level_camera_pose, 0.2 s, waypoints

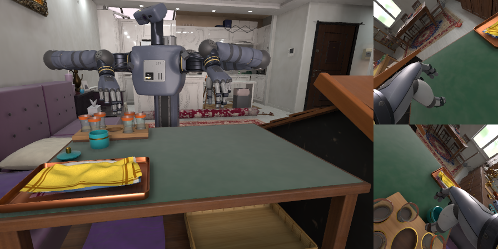R -285 155 806, -3 100 -1, 46 1 -89, 72, tips 15 4 124, 24 90 125, 7 90 125, -10 40 66, -21 39 60. L 104 118 754, 0 100 0, -34 0 94, 62, tips 15 -8 124, 24 -85 126, 6 -85 125, -10 -40 66, -22 -39 59. Base. Camera 286, 0 26 97, 100 0 0
R429539452497600499546501411072t500500500i500500500m500500500r500500500l500500500 L526530439500600500466500594062t500500500i500500500m500500500r500500500l500500500 B500500500

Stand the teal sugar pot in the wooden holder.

R425539447495600499535501406076t500499500i500502500m500503500r500500499
